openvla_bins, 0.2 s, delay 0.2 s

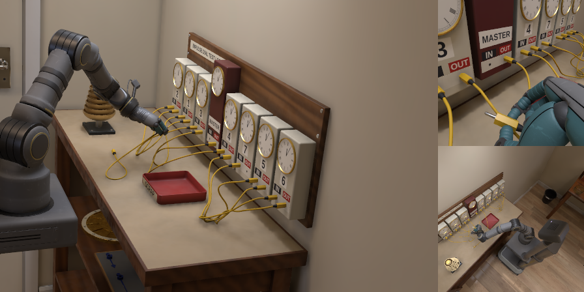R -170 -38 2055, 41 58 70, 69 30 -66, 1, tips 14 29 90, 15 47 91, 6 38 52. Base. Camera 760, 9 -94 -33

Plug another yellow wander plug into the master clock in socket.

155 136 130 126 141 134 0 128 128 128 128 128 128 128 128 128 128 128 128
